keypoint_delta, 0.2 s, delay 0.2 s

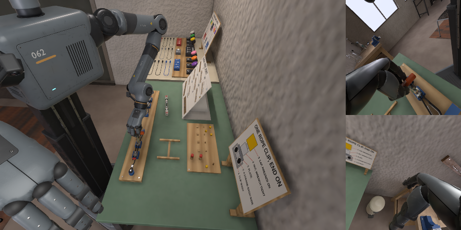R -163 263 106, 0 100 0, 88 0 -47, 96, tips 17 -13 122, 29 106 123, 6 107 125, -18 107 121. L -180 662 579, 1 100 0, 33 0 94, 9, tips 17 -32 123, 25 -60 125, 6 -55 124, -13 -40 63. Base. Camera 794, 1 68 73, 100 -2 0

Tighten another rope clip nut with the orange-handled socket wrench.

R500500500499499500499499500 L500500500502499490498499512t503481493i499511496m500510495r500500497 B500500500
